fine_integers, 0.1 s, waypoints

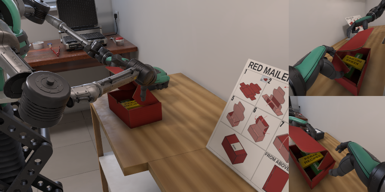R 501 -88 136, 3 50 -86, 79 51 33, 74, tips 15 2 124, 24 92 125, 6 91 125, -10 40 66, -21 39 59. L 463 122 109, 6 -57 -82, -81 45 -38, 59, tips 15 -10 125, 24 -86 126, 6 -83 126, -10 -40 66, -21 -39 59. Base. Camera 178 -1133 543, 25 90 -36, 95 -30 -8
50062,-8780,13580,-12706,-25523,-7130,7408,1548,205,12424,2422,9166,12547,645,9061,12531,-956,4032,6555,-2115,3936,5924,46280,12161,10920,13015,-24781,8249,5929,1476,-993,12459,2385,-8576,12582,598,-8269,12561,-996,-4010,6587,-2137,-3893,5920,0,0,0

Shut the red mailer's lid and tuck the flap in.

50643,-9001,14690,-13998,-25321,-6878,7386,1582,189,12418,2404,9184,12542,642,9085,12532,-957,4034,6567,-2117,3937,5942,46234,12145,10788,12894,-24807,8178,5683,1534,-1082,12421,2381,-8044,12591,595,-8285,12565,-1002,-4024,6568,-2119,-3910,5965,15,-33,-3
